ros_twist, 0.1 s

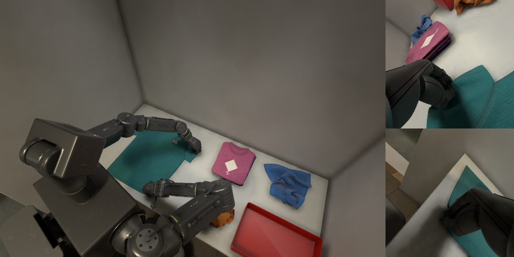R 234 71 13, 0 0 -100, -21 98 0, 0, tips 13 39 100, 15 51 105, 4 48 104, -10 47 102, -23 48 92. L 585 71 13, 1 0 -100, -24 97 0, 0, tips 14 -42 99, 17 -52 105, 3 -49 104, -10 -47 102, -23 -49 92. Base. Camera 91 -365 1069, 46 42 -78, 66 -75 -1

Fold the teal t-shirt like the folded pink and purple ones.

right_twist: {linear: {x: 0.001, y: 0.004, z: 0.000}, angular: {x: 0.00, y: 0.00, z: 0.00}}
right_gripper: {position: 0.000}
right_thumb: {thumb_x: 0.000, thumb_y: 0.000, thumb_z: 0.000}
right_index: {index_x: 0.000, index_y: 0.000, index_z: 0.000}
right_middle: {middle_x: 0.000, middle_y: 0.000, middle_z: 0.000}
right_ring: {ring_x: 0.000, ring_y: 0.000, ring_z: 0.000}
right_little: {little_x: 0.000, little_y: 0.000, little_z: 0.000}
left_twist: {linear: {x: 0.000, y: 0.007, z: 0.000}, angular: {x: 0.00, y: 0.00, z: 0.00}}
left_gripper: {position: 0.000}
left_thumb: {thumb_x: 0.002, thumb_y: -0.014, thumb_z: -0.010}
left_index: {index_x: 0.000, index_y: 0.010, index_z: -0.008}
left_middle: {middle_x: 0.000, middle_y: 0.000, middle_z: 0.000}
left_ring: {ring_x: 0.000, ring_y: 0.013, ring_z: 0.000}
left_little: {little_x: -0.001, little_y: 0.014, little_z: 0.000}
cmd_vel: {linear: {x: 0.000, y: 0.000}, angular: {z: 0.00}}
